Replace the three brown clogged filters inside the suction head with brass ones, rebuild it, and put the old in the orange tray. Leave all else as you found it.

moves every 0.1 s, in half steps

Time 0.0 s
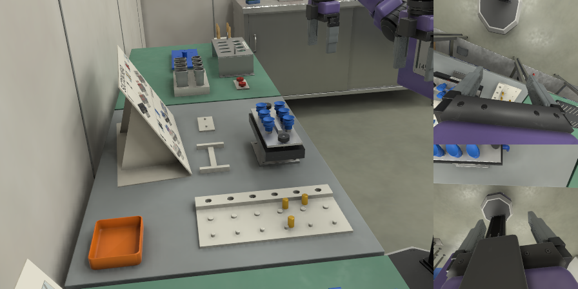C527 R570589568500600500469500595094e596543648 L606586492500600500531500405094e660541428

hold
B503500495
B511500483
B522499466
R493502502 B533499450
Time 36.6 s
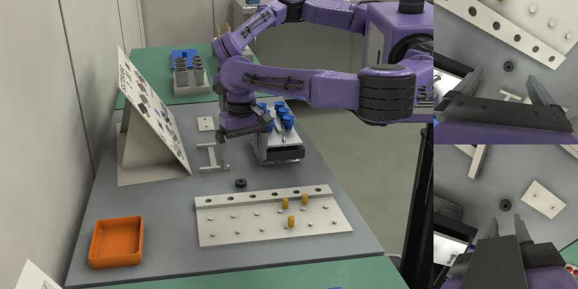C527 R503639569499600500428500570036e556568633 L509633487500600501407500463094e568572428

R546452539500546500500 L540382539500534500500
R546452539500546500500 L557408560498530499500
R546452539500546497500 L571436581498524499500
R547450540500546497500e539460544 L581468597498518499500e473482527
R546452542500546497500 L584486607500514500500
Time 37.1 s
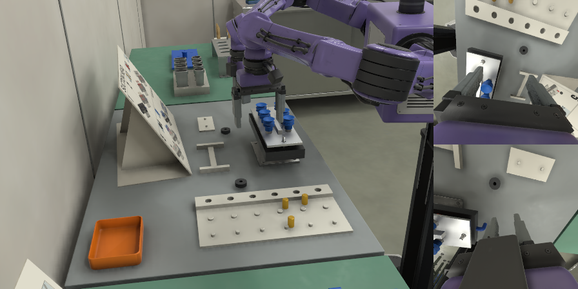C527 R513629578499600500456500590036e564557643 L521614501500600500401500483094e567564431

R547452540500546500500 L574504612501512498500
R544452538500544500500 L560518614501510498500
R541458532501540498500 L535538607
R530468526500532497500 L515554594
R518482516 L500564564
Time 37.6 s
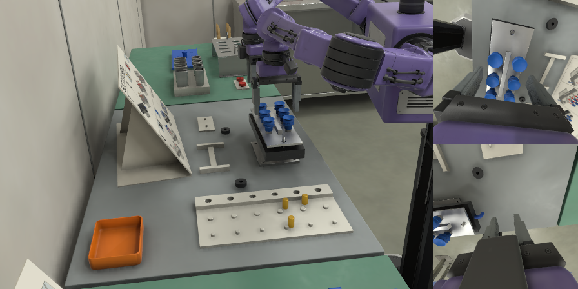C527 R523619585499600500486500599036e574549651 L532619524500600499401500490094e555562443

L497568536
R502498501501502498500 L497564513
R501498498 L500556503
L502536501
hold
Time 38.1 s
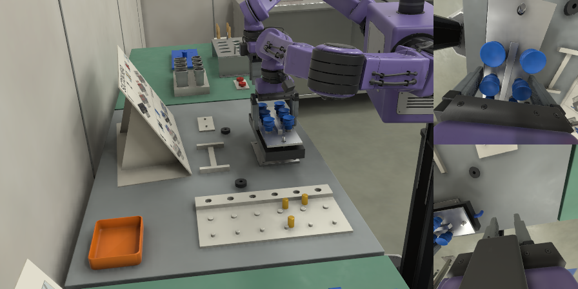C527 R523618586500600500490500599036e575549651 L532631528501600500401501490094e550568447

hold
hold
hold
L498500499500500500481
hold
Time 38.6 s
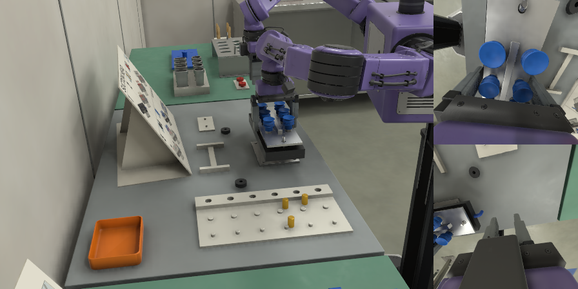C527 R523618586500600500490500599036e575549651 L532632528500600500401500490089e550568447

hold
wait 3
L500480500
L500460500
L500438500
L497428500
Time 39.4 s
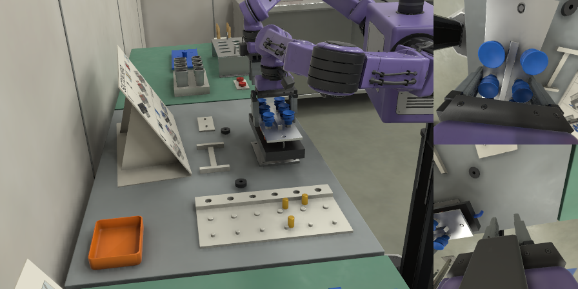C527 R523618586500600500490500599036e575549651 L532627528501600500401501490090e551566447

L481444498
L457470496
L424492493
L398496491
L382496488
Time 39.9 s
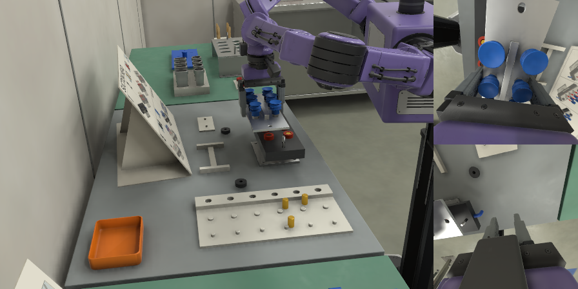C527 R523618586500600500490500599036e575549651 L521621527501600500401501490090e551563449

L377496487
L377504487
L382516488
L401544490
L424570493
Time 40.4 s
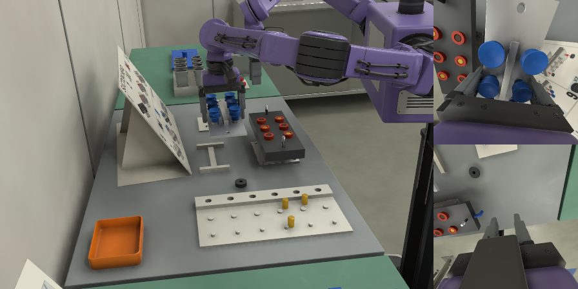C527 R523618586500600500490500599036e575548651 L495623525501600500401501490090e546564458

L457592496
L480600497
L498594499
L503580500
L504560501
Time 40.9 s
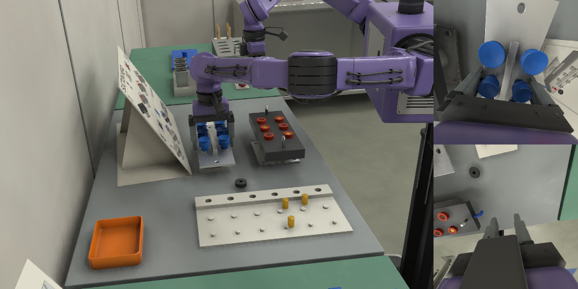C527 R523618586500600500490500599036e575549651 L489644524501600500401501490090e542574461

L502542501
L502522501
hold
hold
L503500500500500500510
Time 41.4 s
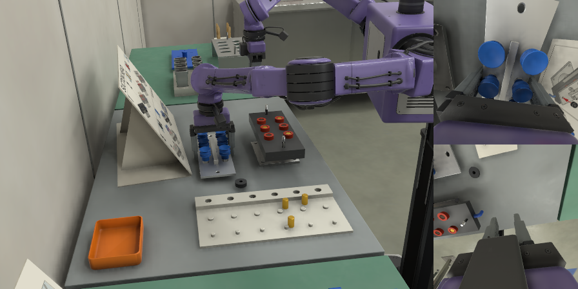C527 R523618586500600500490500599036e575549651 L489649524500600500401500490090e542577461

hold
L501502498
hold
R501500496 L500500500
R504496475e490500487 L500486500
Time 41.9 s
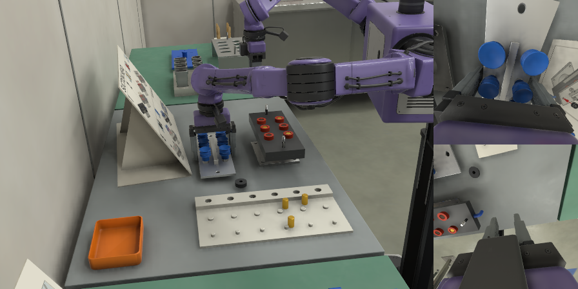C527 R523618586500600500490500599036e575549651 L489650524500600500401500490094e542577461

R509490446e481492469 L500472500
R517484411e469482445 L500458500
R522480385e465472421 L501452496
R526478367e465470406 L502450481
R525478362e468472398 L505450461
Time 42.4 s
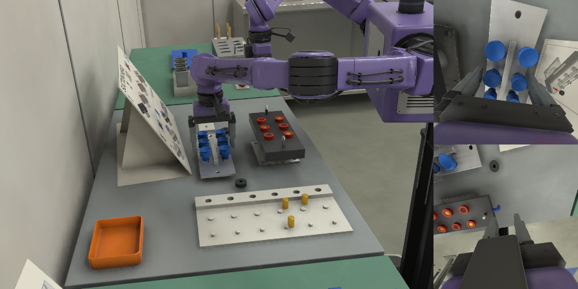C527 R527615568500600501490500599036e569545639 L489641523500600500401500490094e543573460

R525476365499500502500e472476396 L512444433
R524478373e480482400 L520436411500500500460
R521482396e486488418 L535438395500500500460
R516488426e492494440 L548448388500500500460
R508492458 L559458383498500499473
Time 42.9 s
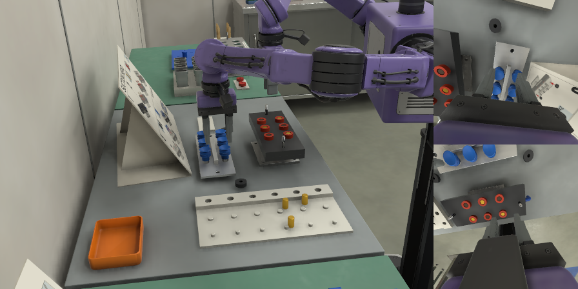C527 R531611543500600501490499599036e564541619 L495629505500600501401500490045e553567444

L563464384
L566466384
L566468384
L565468388
L559470396
